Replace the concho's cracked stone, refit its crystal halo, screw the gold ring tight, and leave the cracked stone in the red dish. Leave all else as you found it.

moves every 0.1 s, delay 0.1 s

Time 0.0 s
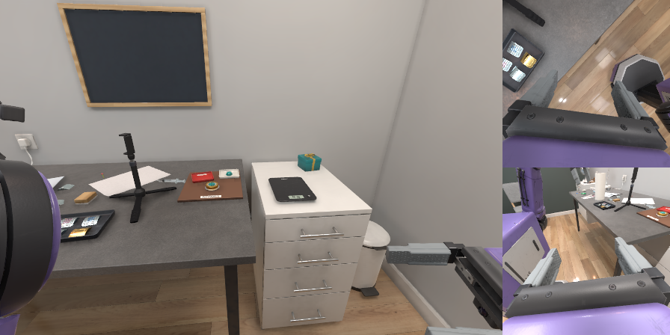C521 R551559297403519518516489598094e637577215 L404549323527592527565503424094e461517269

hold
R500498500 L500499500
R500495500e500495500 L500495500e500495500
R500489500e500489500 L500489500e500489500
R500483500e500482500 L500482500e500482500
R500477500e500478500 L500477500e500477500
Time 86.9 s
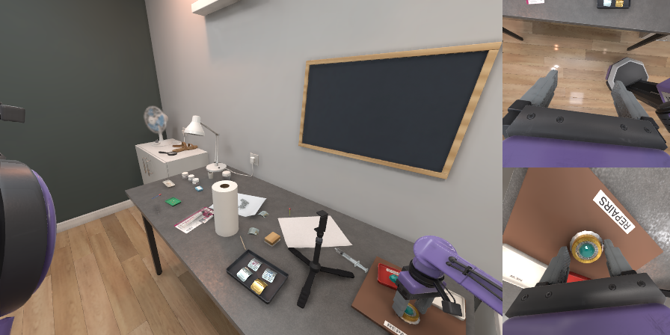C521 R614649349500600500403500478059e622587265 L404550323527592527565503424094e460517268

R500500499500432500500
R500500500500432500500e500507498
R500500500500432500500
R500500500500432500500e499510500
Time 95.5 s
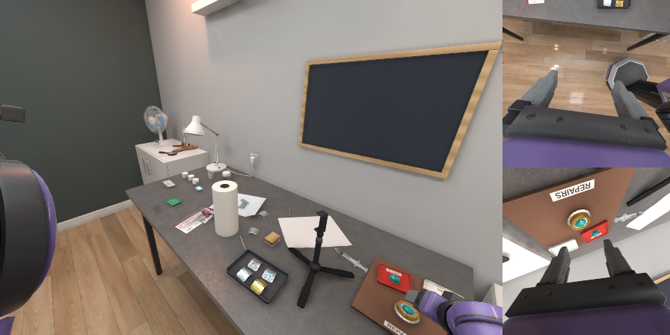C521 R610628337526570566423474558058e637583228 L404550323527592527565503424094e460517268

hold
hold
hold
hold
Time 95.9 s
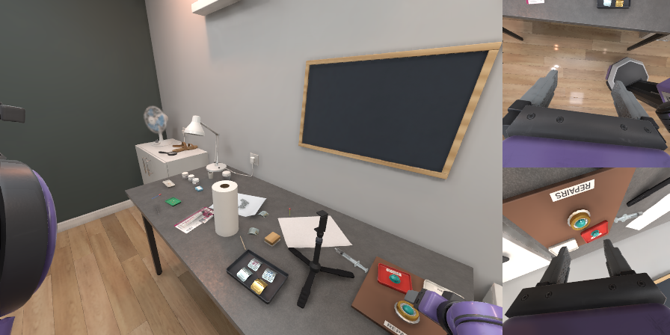C521 R610628337526570566423474558058e637583228 L404550323527592527565503424094e460517268

hold
hold
hold
hold
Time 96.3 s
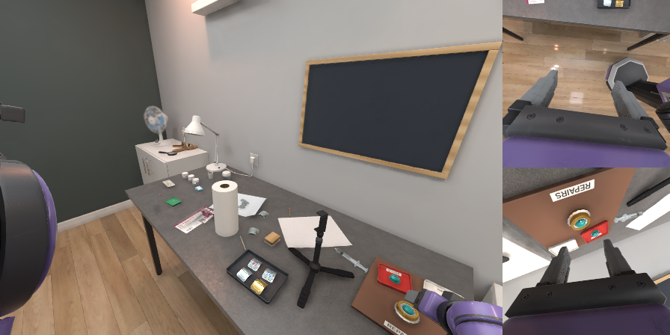C521 R610628337526570566423474558058e637583228 L404550323527592527565503424094e460517268

done
